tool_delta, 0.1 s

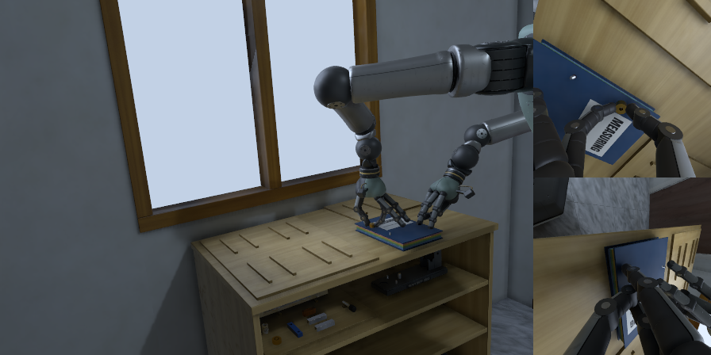R 458 457 1204, -60 75 -28, -68 -66 -33, 0, tips 0 26 136, 23 8 155, 0 33 155, -23 9 156. L 288 449 1227, 0 100 0, -82 0 57, 12, tips 0 14 144, 23 -103 128, 0 -16 146, -23 -103 128. Base. Camera 495, -2 22 98, 100 10 0

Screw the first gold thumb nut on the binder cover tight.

R501493506502500500500t500505495i500493498m500489500r500495499 L499501501500500559488t500492497i500501500m500511496r500501501 B500500500
